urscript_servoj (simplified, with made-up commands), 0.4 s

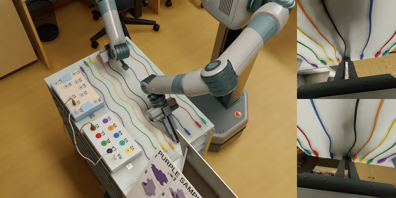R joints 92 19 -130 94 78 -95 -13, 592 -297 17, 1 -71 -70, 100 1 0, 11. L joints 93 19 -131 94 79 -93 -13, 591 300 17, 1 71 -71, -100 1 0, 10. Torso joints 743. Base. Camera 1055 734 1241, -33 -45 -83, -81 59 0
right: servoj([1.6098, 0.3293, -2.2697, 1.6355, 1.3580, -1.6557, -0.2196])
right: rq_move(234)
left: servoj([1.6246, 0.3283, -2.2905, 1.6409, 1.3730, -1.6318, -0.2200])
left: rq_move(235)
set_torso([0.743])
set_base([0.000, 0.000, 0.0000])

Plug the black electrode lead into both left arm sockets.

right: servoj([1.6334, 0.3502, -2.2558, 1.6644, 1.3629, -1.6538, -0.2051])
right: rq_move(255)
left: servoj([1.6499, 0.3445, -2.2789, 1.6659, 1.3823, -1.6372, -0.2124])
left: rq_move(254)
set_base([0.000, 0.000, 0.0001])
